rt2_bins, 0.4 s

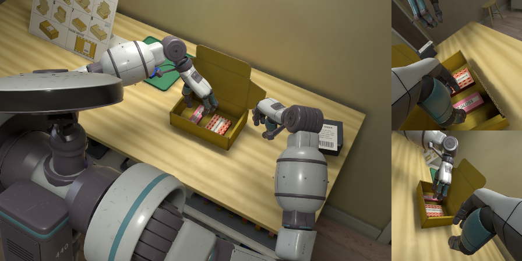R 667 -225 1009, 11 14 -98, 61 77 18, 29, tips 22 33 153, 30 83 155, 6 83 154. L 724 52 891, 0 0 -100, -1 100 0, 47, tips 21 -25 153, 30 -91 155, 6 -95 155. Base. Camera -307 -491 2206, 55 29 -78, 50 -87 3

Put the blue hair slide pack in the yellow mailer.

0 128 128 128 128 128 128 192 128 128 128 128 128 128 128 128 128 128 128 141 128 128 128 157 128 128 128 128 128 128 128 130 128 128 128 128
